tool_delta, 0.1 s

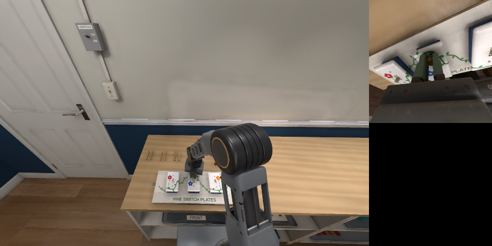R 53 659 386, 0 100 0, 97 0 -24, 14. Base. Camera 731, 0 60 80, 100 0 0

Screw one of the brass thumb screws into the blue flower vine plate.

R502500502501501500515 B500500500
